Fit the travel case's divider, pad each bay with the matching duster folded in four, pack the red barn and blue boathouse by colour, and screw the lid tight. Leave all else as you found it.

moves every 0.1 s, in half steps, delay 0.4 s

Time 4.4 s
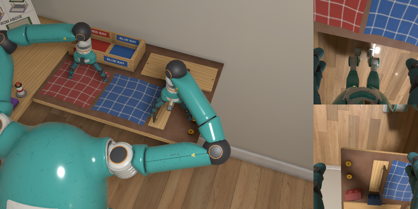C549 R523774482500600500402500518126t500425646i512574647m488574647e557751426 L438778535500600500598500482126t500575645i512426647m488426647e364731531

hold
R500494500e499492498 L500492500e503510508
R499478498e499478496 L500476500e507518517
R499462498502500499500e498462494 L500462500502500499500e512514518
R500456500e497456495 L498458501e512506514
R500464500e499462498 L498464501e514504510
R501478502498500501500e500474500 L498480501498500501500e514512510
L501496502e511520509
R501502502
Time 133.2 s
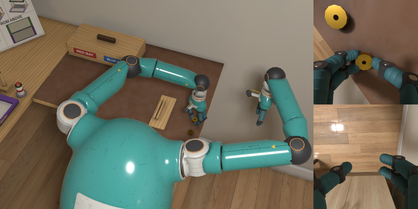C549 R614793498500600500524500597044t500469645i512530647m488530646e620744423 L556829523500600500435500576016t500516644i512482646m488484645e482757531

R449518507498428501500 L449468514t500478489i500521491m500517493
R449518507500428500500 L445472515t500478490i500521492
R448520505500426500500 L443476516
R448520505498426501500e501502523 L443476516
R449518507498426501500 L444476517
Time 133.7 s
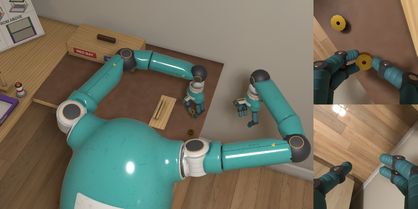C549 R600798499500600500457500590044t500469645i512530647m488530646e620745428 L549817525500600500435500576016t500516644i512482646m488484645e473749536

R449518507500428500500 L443476519
R449520507501428502500 L443476516
R448518508499426503500 L443474516t500479490i500519492m500516494
R448518505498426501500 L443474516
R448520505500428500500 L444476517
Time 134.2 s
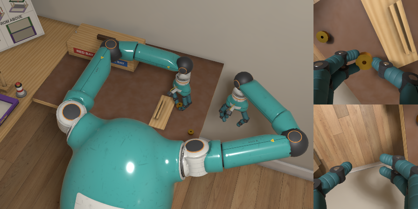C549 R586803501501600500409501542044t500469645i512530647m488530646e620747435 L534810529500600500435500576016t500517644i512482646m488485645e458744542

R449520507500428500500 L444476517
R449518507500426500500e494514542 L443476516
R448518505500426500500e491512544 L443474516
R448518505500428500500e488510547 L443474516501500502500
R449520507500428500500 L443476516
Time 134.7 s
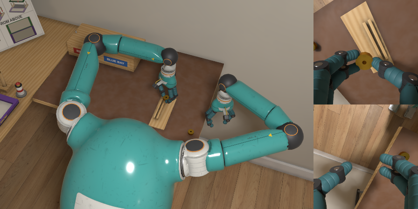C549 R572809502500600500403500475044t500469645i512530647m488530646e620751445 L519803534500600500435500576016t500517644i512482646m488485646e442741545

R449520507500426500500 L444476517
R448520505498426501500 L444476517500500500500
R448518505498428501500 L445476515
R460514505500444500500 L457480511e455488489
R481508503500472500500 L477490505
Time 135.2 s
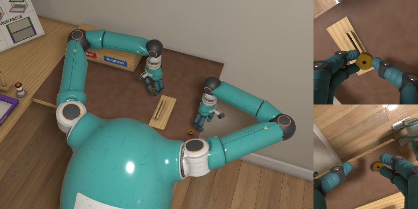C549 R559814504500600500441500419044t500469645i512530647m488530646e617755458 L503797538500600500435500576016t500517644i512482646m488485646e426738545

R497502499 L496498501
hold
hold
hold
R499522503
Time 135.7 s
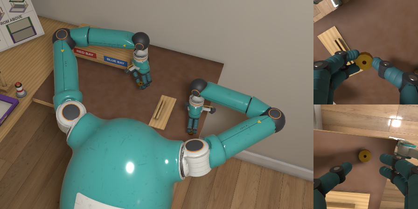C549 R549817505500600500484500401044t500469645i512530647m488530646e613759466 L493792541500600500435500576016t500517644i512482646m488485646e417736543

R498544504 Lt500480491m500515494
R498552504
R499546503
R500534500e500510500
R500524500
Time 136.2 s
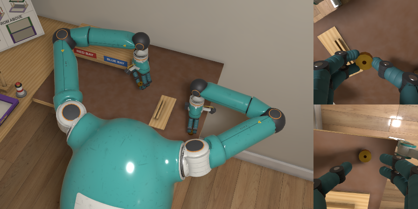C549 R549820505500600500483500401044t500469645i512530647m488530646e613762466 L493792541500600500435500576016t500517644i512482646m488485646e418736543

hold
R500504500
hold
hold
Rt500508500i500492500m500492500
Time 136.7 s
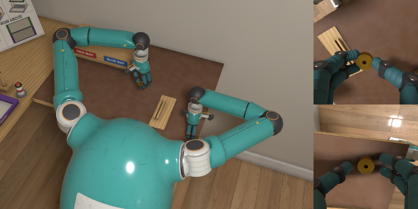C549 R549830505500600500483500401044t500469645i512530647m488530646e613765467 L493792541500600500435500576016t500517644i512482646m488485646e418736543

Rt500511500i500488500m500488500
Rt500511500i500488500m500488500
Rt500502500i500498500m500498500
Rt500511496i500491497m500492497
Rt500522491i500483494m500484494
Rt500528486i500477491m500478491
hold
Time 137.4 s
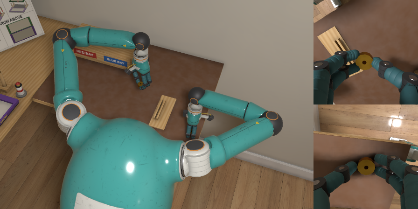C549 R549830505500600500483500401022t500480645i512519647m488519647e613765467 L493792541500600500435500576016t500517644i512482646m488485646e418736543

R500484500 L488500515500492500500
R499454503t500524488 L469504540500478500500
R495436518500496500500 L454508557500468500500
R489438541500494500500 L450508562500466500500
R484450563500490500500 L451508564500466500500
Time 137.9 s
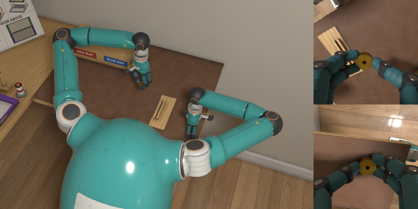C549 R549830505500600500483500401016t500484644i512517646m488517645e613765467 L493792541500600500435500576016t500517644i512482646m488485646e417736543

R480460575500488500500 L453508562500466500500
R480466578500488500500 L453506562500466500500
R481466580500488500500 L453506562500466500500
R481466580500488500500 L451508561501466502500
R481466580502488499500e454480547 L450508562501466502500
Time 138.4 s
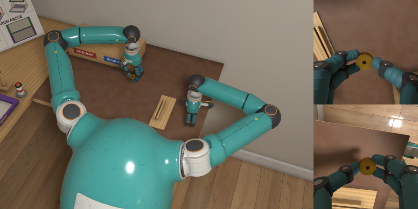C549 R546815515500600500489500401016t500484644i512517646m488517645e608760475 L481794557500600500416500554016t500517644i512482646m488485646e406739541

R480464578502488499500 L451508564500466500500
R480464578502488499500 L453508562502466499500
R479466581501488502500t500523489m500480492 L453508562502466499500
R481466580501488502500 L453506562500466500500e496500498
R485474560502490499500 L461506547501472502500
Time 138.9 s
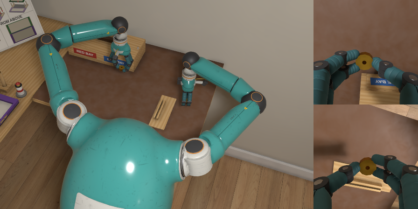C549 R541806537500600500500500400016t500484644i512517646m488517645e595756489 L468796573500600500403500525016t500517644i512482646m488485646e400741539

R493486529 L483502521
R499496506
L502498499
hold
B501501500
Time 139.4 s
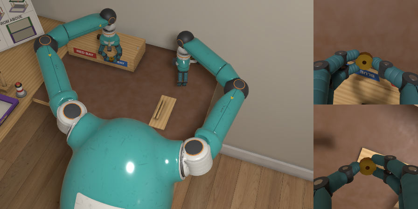C549 R536798555500600499511499401016t500484644i512517646m488517645e582753498 L456798588500600500400500496016t500517644i512482646m488485646e399742539

B503504500
B505508500
B508513500
B511518500
B514522500
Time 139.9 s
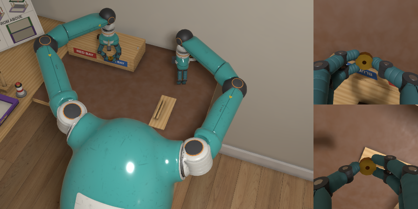C549 R536798556500600500510500401016t500484644i512517646m488517645e582753499 L456798588500600501400500497016t500517644i512482646m488485646e398742540

B516525500
B518528500
B520531500
B522533500
Lt500481492i500520492 B523535500
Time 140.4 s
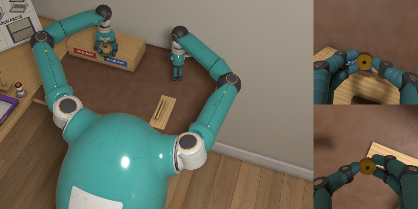C549 R529798564500600500510500401016t500484644i512517646m488517645e575753508 L450798597500600501400500497016t500517644i512482646m488485646e391742549

B524537500
B524538500
B525538500
Li500519492 B525538500
Lm500514494 B524537500
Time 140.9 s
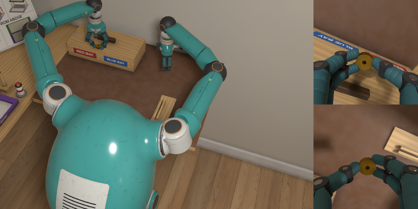C549 R517798581500600500510500401016t500484644i512517646m488517645e562753525 L437798613500600501400500497016t500517644i512482646m488485645e378742566

Lt500481492 B523536500
B522535500
B521533500
B520530500
B518526500
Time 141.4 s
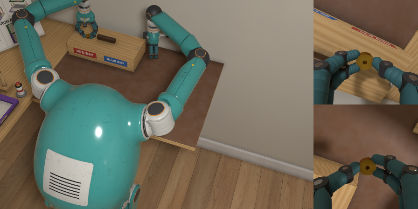C549 R502798600500600500510500401016t500484644i512517646m488517645e547753544 L422798633500600500400500497016t500517645i512483646m488485645e363742585

Rt500522489i500480491m500481492 B515523499
B512519499
B510515500
B507511501
B504507500
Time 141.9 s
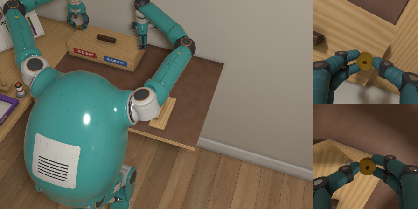C549 R490798616500600500510500401016t500484644i512517646m488517645e536753559 L410798648500600500400500497016t500518645i512483646m488485645e352742600

hold
hold
hold
hold
hold
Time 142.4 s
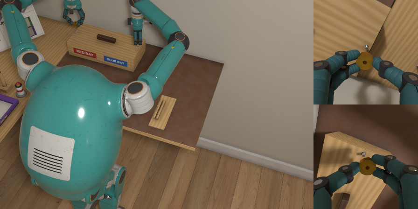C549 R485798622500600500510500401016t500483644i512517646m488517645e532753564 L406798654500600500400500497016t500518645i512483646m488485645e348742605

R501512504497500499500 L498512497499500498500
R501524509494500499500 L496524493498500497500
R500528512493500497500 L494528492
R501524509 L497526495499500498500
R501520504499500498500 L498520497499500498500
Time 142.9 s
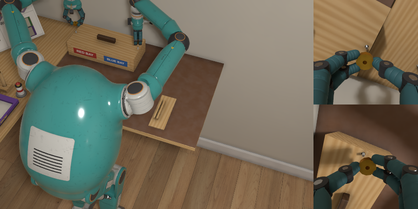C549 R486798621500600500510500401016t500484644i512517646m488517645e532753564 L406798654500600501400500497016t500518645i512483646m488485645e348742605

R501518502 L499516498
R500514500 L500514500
R500514500 L500512500
R500514500 L500514500
R498514501 L500516500
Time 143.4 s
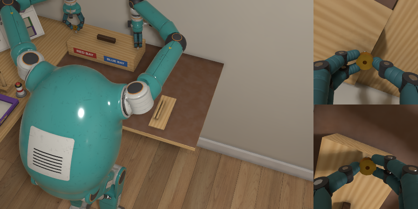C549 R486805623502600496510496401016t500483644i512517646m488517645e529757566 L405805653502600499400502497016t500518645i512483646m488485645e346744605

R498508501 L500510500
R498504501
hold
hold
R498504501500548500500i500479491m500480492 L499502503500548500500
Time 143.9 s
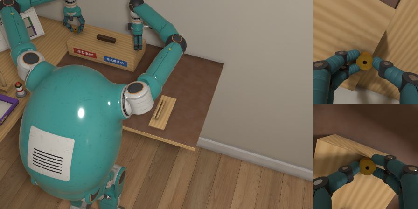C549 R486808623502600496510496401016t500484644i512517646m488517645e529758566 L405809652502600499400502497016t500518645i512483646m488485645e346746605

R501504502500596500500e503498498 L501502502500598500500
R501504502500616500500 L501500502500618500500
R503504501500620500500 L501500502500620500500i500518492m500513495
R503504501502620499500e510500493 L501502502500620500500e507502503
R503504501502620499500 L501502502500618500500
R503504501502620499500 L502500499500618500500
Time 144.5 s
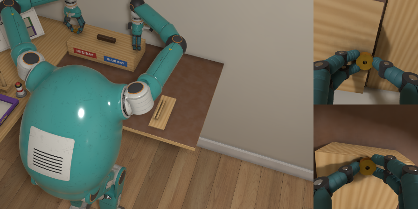C549 R486808623500600496467496406016t500484644i512517646m488517645e530758565 L406809652501600498409502541016t500518645i512483646m488485645e347747606

R503504501500620500500e512498492 L502500499500620500500
R502504499500620500500 L500502500500620500500
R500504500502618499500 L500502500500620500500
R500504500502618499500e508494494 L499500498500620500500e496500498
R500504500500620500500 L499500498500618500500
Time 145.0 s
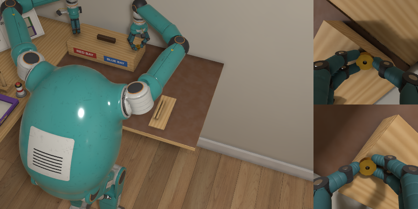C549 R487808623497600498401496486016t500483644i512517646m488516645e533758564 L406809652499600498496502600016t500518645i512483646m488485645e348748606

R502504499500620500500 L499500498500618500500
R500504500502620499500e504492495 L497502499500620500500
R500504500502620499500 L497502499500620500500
R500504500500620500500 L497500499500618500500
R500504500500620500500e495496503 L497500499500618500500
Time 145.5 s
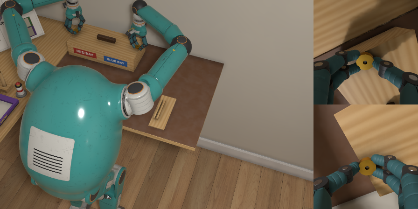C549 R486808622496600502442496581016t500483644i512517646m488516645e535757562 L406809652498600500587502549016t500518645i512483646m488485645e347750606

R498504501500620500500 L496502501500620500500e493502497
R498504501500618500500 L496500501500620500500
R498504501500618500500 L496500501500618500500
R498504501502620499500e491490504 L497500502500618500500
R499504503502620499500 L497502502500620500500
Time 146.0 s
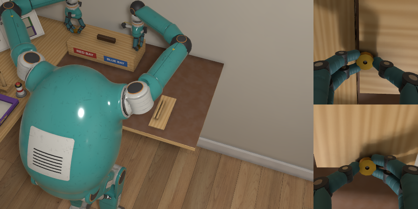C549 R486808622500600504545496589016t500483644i512517646m488516645e534755563 L406809652499600502583502444016t500518645i512483646m488486645e345751606

R499504503500618500500 L497502502500620500500
R499504503500610500500e492504506 L497500502500610500500e499500498
R498504501500570500500 L497500502500570500500
R500504500500526500500 L497500502500526500500
hold
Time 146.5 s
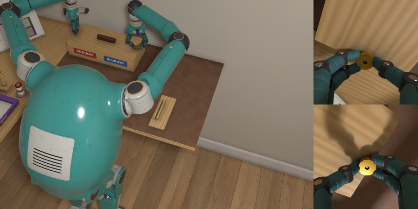C549 R486808623504600502600496501016t500483644i512517646m488516645e531753564 L406809652502600501487502401016t500518645i512483646m488486645e344752605

hold
Rt500517493i500484494m500485495 Lt500485494i500513495m500509497
Rt500506498i500494498m500495498 Lt500495498i500505498m500503499
Rt500499500i500501500m500501500 Lt500501500i500499500m500499500
Rt500498500i500502500m500502500 Lt500502500i500498500m500498500
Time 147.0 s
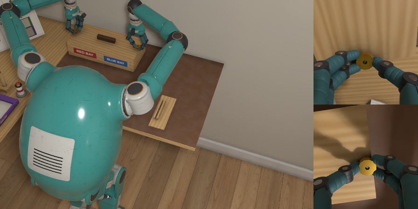C549 R486808623504600500591496460017t500483644i512517646m488517646e530753565 L405809652502600501447502415017t500518645i512482646m488485645e344752605

Rt500497500i500503500m500503500 Lt500503500i500498500m500497500
Rt500496500i500503500m500504500 Lt500504500i500497500m500496500
Rt500493501i500505500m500506500 Lt500506500i500494500m500493500
Rt500491502i500505501m500505501 Lm500494501
Rt500491502 Li500497500m500495501
Rt500491502
R498502501498492501500t500492502 L502500499500492500500
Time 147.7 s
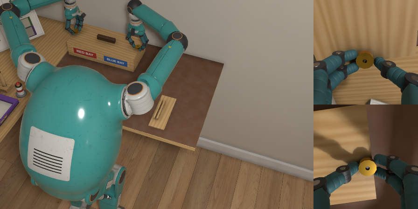C549 R486809623504600500592496460026t500479644i512522646m488522646e531754565 L405809652502600501448502415028t500523645i512477646m488480646e344752605

R500496500498454504500t500492502e503498498 L504498499498454501500
R502492499498414508500 L504494499498412504500
R503492498499394506500t500499501 L506494498498390504500
R503496498498392501500t500504500e503502498 L506498498498386501500
R502496499500390500500t500505499 L504500499500386500500
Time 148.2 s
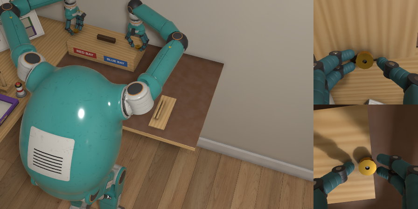C549 R485808623503600500596497473038t500470646i512526647m488525647e531754564 L405809652502600501460501408034t500526645i512474646m488475646e345752605

R500498500498390501500t500504499 L500500500500386500500
R503502501498390501500e502502499 L500502500500386500500
R503500501500390500500 L501500502500386500500
R503498501500390500500t500501500 L501500502500386500500
R501500502500390500500 L500500500500386500500e502490499
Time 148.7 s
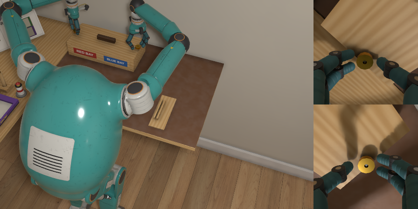C549 R486807622500600500575500566036t500472646i512526647m488525647e532755564 L406808652500600500559500419034t500526645i512474646m488475646e346750606

R501500502500390500500 L498500501500386500500
R501500502499390498500 L498498501500386500500
R501500502497390499500e495500503 L498500501500384500500
R499500503498390501500 L498500501500386500500
R499500503500390500500 L500500500500386500500
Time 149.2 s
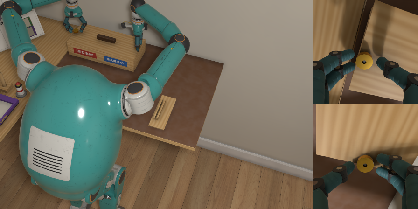C549 R487807623500600500483499599035t500473646i512526647m488525647e533756564 L406808652500600500599500511034t500526645i512474646m488475646e346749606

R499502503500390500500 L500500500500386500500e502490499
R498500501500390500500 L498500501500386500500
R498500501500390500500e498498501 L497500499500386500500
R498502501497390499500 L499502498498386501500
R498500501498392501500 L500500500500386500500
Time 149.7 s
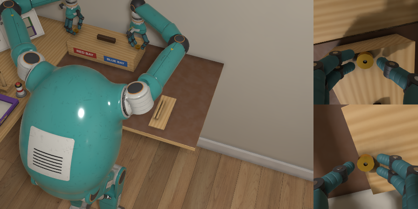C549 R486807623500600500407500537035t500473646i512526647m488525647e532757564 L406808652500600500539500592034t500526645i512474646m488475646e346748606

R497500499500390500500 L500500500500386500500e502492499
R497500499500390500500 L499500498500386500500
R497498499500390500500e498498501 L501500497500386500500
R497500499500390500500 L501502497500386500500
R499504498500390500500 L501504497500386500500
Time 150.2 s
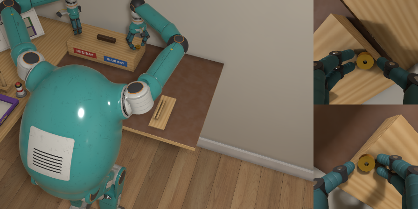C549 R486807624500600500420500440035t500473646i512526647m488525647e532758565 L406808652500600500439500579034t500526645i512474646m488475646e346746605

R499508498498398501500 L502506499499392498500
R500506500500436500500 L500504500499432498500e502492499
R500502500500476500500 L498502501500476500500
L500500500500496500500
hold
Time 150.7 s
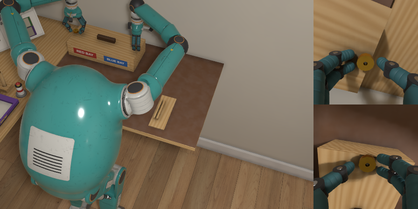C549 R486808623500600500507500400035t500473646i512526647m488525647e531759565 L406809652500600500401500487034t500526645i512474646m488475646e346746605

Rt500504500i500495500m500496500 Lt500497500i500503500m500504500
Rt500509500i500492500m500493500 Lt500489500i500511500m500510500
Rt500508498i500493498m500494499 Lt500494499i500505499m500505499
Rt500503500i500496500m500497500 Lt500499500i500501500m500502500
Rt500504500i500499500m500495500 Li500504500
Rt500499501 Li500503501
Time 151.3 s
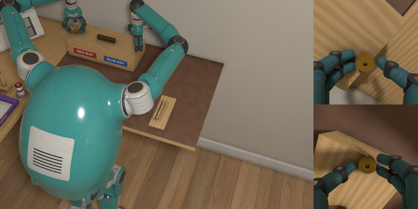C549 R486808623500600500517500401031t500475646i512523647m488523647e531759565 L406809652500600500403500476031t500525645i512476646m488477647e346745605

Rt500504499i500495499m500497499 Li500504500
Rt500514494i500487495m500490496 Lt500495499i500503499m500504499
Rt500523489i500480492m500483493 Lt500484494i500511496m500513496
Lt500474488i500518492m500520492
Ri500481493 Lt500473486i500519491m500520491
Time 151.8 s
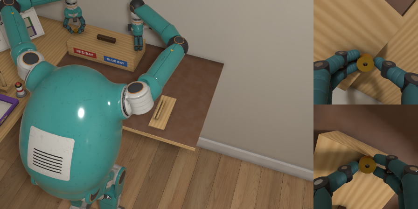C549 R486808623500600500517500401020t500481645i512520647m488518647e531759565 L406809652500600500403500476022t500522645i512483646m488481647e346745605

Lt500474487i500518492m500520491
Rt500520491 Lt500476488i500517493m500520492
Lt500476489m500519492
R501498502500508500500e498494501 L500498500500508500500
R501498502502546499500t500519491e498488501 L500498500500548500500
R501498502502586499500 L501498502500590500500t500477489
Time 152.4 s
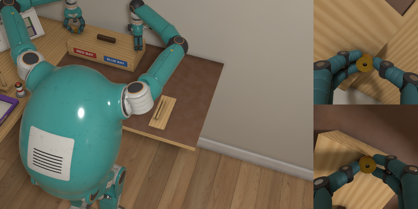C549 R485808623500600500517500401017t500483644i512519646m488516646e531759565 L406809652500600500403500476016t500518644i512486645m488484646e346745605

R503500501502606499500 L501498502500610500500i500516493
R503500501500608500500 L501498502500614500500
R503498501501608502500e503498498 L501498502502614499500
R503500501503610501500 L501498502502614499500
R502500499502610499500 L503498501500616500500t500478490i500516494m500518493
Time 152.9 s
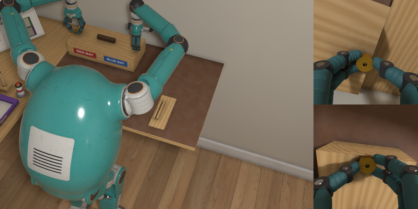C549 R486808624500600500465500406017t500483644i512519647m488516646e531758565 L405809652500600500405500530016t500518644i512486645m488484646e346746605

R500498500500610500500e500492500 L503498501500616500500e501500502
R500500500500610500500 L503498501502616499500
R500500500502610499500i500483494m500487495 L504498499502616499500
R499498498502608499500 L504498499500614500500
R499498498500610500500e500496500 L504498499500614500500
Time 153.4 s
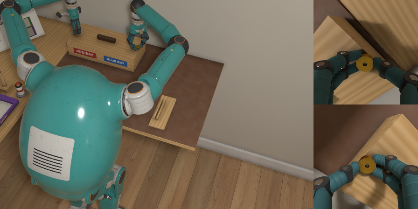C549 R486808623500600500402500480017t500483645i512518646m488515646e532758564 L405809652500600499480501598016t500518644i512486646m488484646e346748605

R499500498501610502500 L504498499502616499500t500479490i500515493m500517493e500500500
R499500498503610501500 L503498498502616499500t500479491i500515494
R497500499502610499500 L503500498500616500500
R497500499500610500500e498494501 L503500498500616500500t500480491
R496500501500610500500 L502498496500614500500e499498498
